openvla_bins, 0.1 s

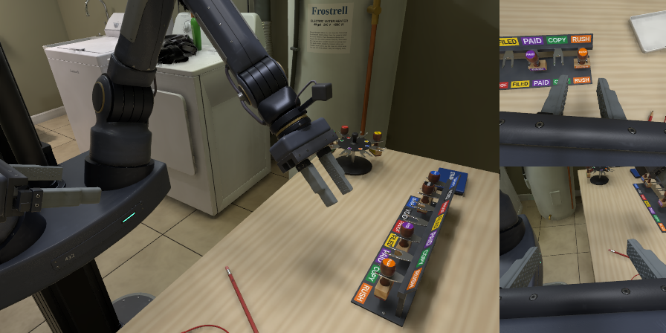R -256 24 484, 62 3 79, 76 23 -60, 110. L 144 43 564, 54 83 -11, -71 39 -59, 36. Camera 512, -6 -87 -49

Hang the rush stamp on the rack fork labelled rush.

done
